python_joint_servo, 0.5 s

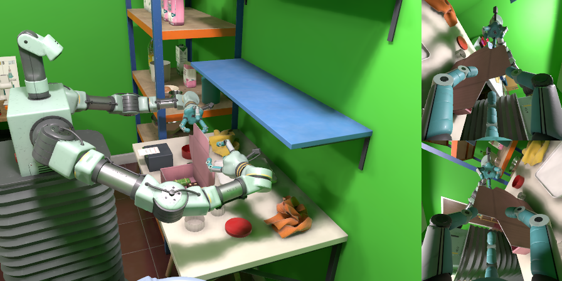R joints 63 43 -52 55 -69 110 -115, 567 -218 230, -9 99 -11, -13 -12 -98, 58, tips 0 -37 146, 32 18 147, -32 18 146. L joints 68 22 -55 47 -73 106 -111, 589 42 229, -25 -96 -11, 11 -14 98, 58, tips 0 37 147, 32 -19 146, -32 -18 146. Torso joints 365. Base. Camera 65 -1230 846, 38 81 -44, 91 -41 1
right.servo_j([1.099, 0.745, -0.902, 0.958, -1.203, 1.925, -1.999])
right.gripper.move(0.058)
right.move_thumb(0.000, -0.037, 0.146)
right.move_index(0.032, 0.018, 0.147)
right.move_middle(-0.032, 0.018, 0.146)
left.servo_j([1.187, 0.386, -0.960, 0.828, -1.266, 1.842, -1.940])
left.gripper.move(0.058)
left.move_thumb(0.000, 0.037, 0.147)
left.move_index(0.032, -0.019, 0.146)
left.move_middle(-0.032, -0.018, 0.146)
torso.move(0.365)
base.move(0.000, 0.000, 0.000)

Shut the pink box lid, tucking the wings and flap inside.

right.servo_j([1.072, 0.736, -0.880, 1.027, -1.184, 1.844, -1.932])
right.move_index(0.032, 0.018, 0.146)
left.servo_j([1.167, 0.372, -0.946, 0.879, -1.260, 1.779, -1.885])
left.move_thumb(0.000, 0.037, 0.146)
